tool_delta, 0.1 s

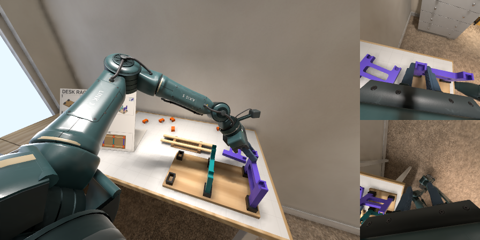R 410 239 -7, 0 100 0, 21 0 -98, 39. L 260 337 302, 66 72 -21, -31 0 -95, 27. Base. Head 33 32. Camera 462, 0 53 85, 100 0 0

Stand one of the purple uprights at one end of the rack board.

R500500500 L500500500501500501473 B500500500
